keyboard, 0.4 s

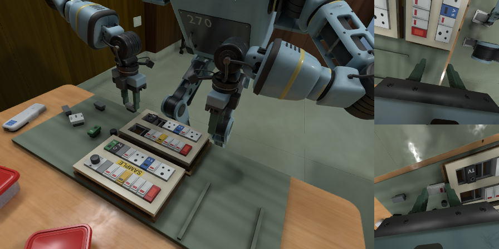R -164 428 634, 0 100 -1, 84 0 -54, 42. L 120 375 480, 0 100 0, 47 0 88, 52. Base. Camera 519, 6 62 78, 100 -9 0

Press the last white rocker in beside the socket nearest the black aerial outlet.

R> d74 r16 s37 e41 x11
